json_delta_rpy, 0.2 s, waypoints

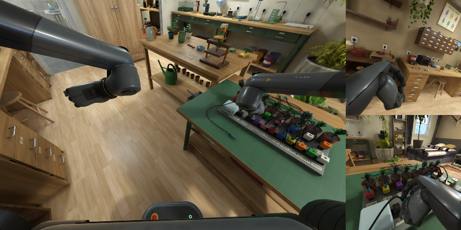R 563 -403 95, 52 -3 -85, -7 -100 -1, 0, tips 15 36 106, 25 56 109, 6 45 63, -14 43 56. L 485 325 264, 57 61 -55, 66 -74 -13, 0, tips 13 -42 106, 24 -51 107, 6 -44 70, -13 -41 62. Base. Head -1 47. Camera 129 -2 528, 68 -2 -74, -3 -100 0

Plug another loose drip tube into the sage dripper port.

{"right": {"position": {"x": 4.7, "y": -16.7, "z": 6.5}, "rotation": {"roll": 2.7, "pitch": -4.9, "yaw": -7.6}, "grip": 0.01, "thumb": {"thumb_x": 5.0, "thumb_y": 13.8, "thumb_z": -6.1}, "index": {"index_x": -0.9, "index_y": -14.6, "index_z": -9.5}, "middle": {"middle_x": 0.0, "middle_y": 0.1, "middle_z": 0.0}, "ring": {"ring_x": 0.1, "ring_y": 0.0, "ring_z": -0.1}}, "left": {"position": {"x": 0.0, "y": 0.2, "z": -0.1}, "thumb": {"thumb_x": 7.0, "thumb_y": -25.0, "thumb_z": -19.0}, "index": {"index_x": -2.0, "index_y": 22.0, "index_z": -20.0}, "middle": {"middle_x": 0.0, "middle_y": -0.6, "middle_z": -2.7}, "ring": {"ring_x": -0.1, "ring_y": -1.1, "ring_z": -2.4}}, "base": {"forward": 0.3, "left": 0.0, "turn_left": 0.0}}
